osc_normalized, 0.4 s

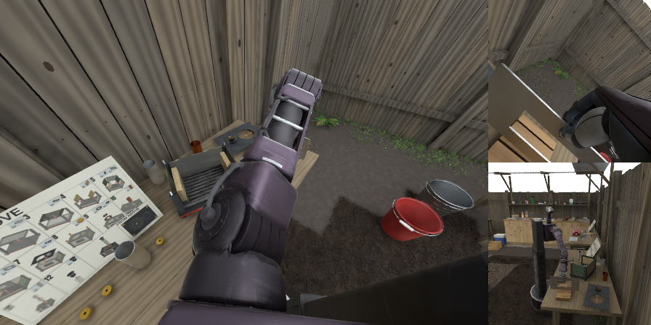R -96 -775 897, -8 -12 -99, -51 -85 14, 0, tips 13 36 104, 19 45 105, 5 45 105, -8 35 48, -18 34 44. Base. Head -85 46. Camera 55 -86 1373, 6 -69 -72, -100 -9 0

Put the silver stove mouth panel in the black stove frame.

[0.208, 0.108, 0.529, -0.018, 0.002, 0.471, 1.00, -0.002, 0.000, 0.006, 0.000, 0.000, 0.000, 0.000, 0.000, 0.000, -0.003, 0.006, -0.007, -0.002, 0.006, -0.006, 0.000, 0.000, 0.000, 0.000, 0.000]
